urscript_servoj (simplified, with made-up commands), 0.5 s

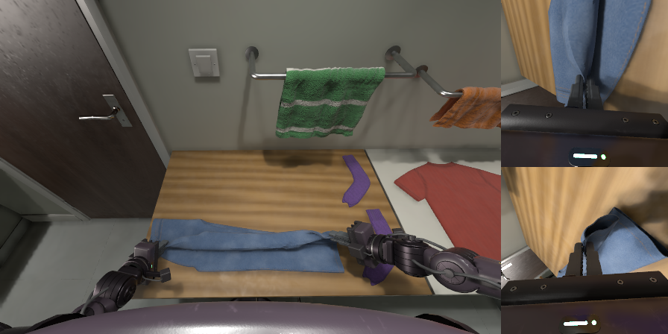R joints 61 92 -118 121 0 0 -25, 351 -264 866, 48 49 -73, -66 -35 -67, 5. L joints -41 -8 27 117 -38 -27 92, 340 287 810, 70 -12 -71, -70 12 -71, 4. Torso joints 801. Base. Head 0 52. Camera 127 -1 1505, 61 0 -79, 0 -100 0
right: servoj([1.0725, 1.5999, -2.0679, 2.1116, -0.0030, 0.0005, -0.4314])
right: rq_move(244)
left: servoj([-0.7217, -0.1424, 0.4710, 2.0419, -0.6603, -0.4731, 1.6028])
left: rq_move(246)
set_torso([0.801])
set_base([0.000, 0.000, 0.0000])
set_head([0.0017, 0.9070])

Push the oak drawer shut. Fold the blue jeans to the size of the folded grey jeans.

right: servoj([0.9977, 1.5749, -2.1253, 2.0897, 0.1186, 0.0038, -0.4873])
right: rq_move(240)
left: servoj([-0.7217, -0.1425, 0.4711, 2.0410, -0.6592, -0.4707, 1.6010])
left: rq_move(255)
set_base([0.000, 0.000, -0.0001])
set_head([0.0017, 0.9054])
